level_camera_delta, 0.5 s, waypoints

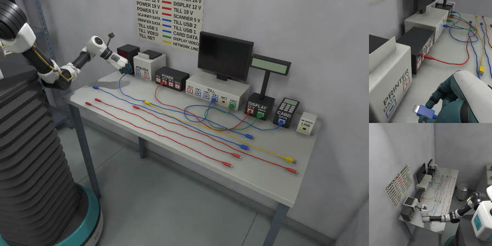R -300 621 1341, 28 86 42, 85 -1 -53, 5, tips 17 33 124, 16 61 125, 7 45 63, -10 43 56, -22 41 51. Base. Camera 695, 2 59 81, 100 -3 0

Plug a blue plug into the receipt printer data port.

R515525523497495502495t501506499i501494498m500500500r500499500l501500500 B500500500
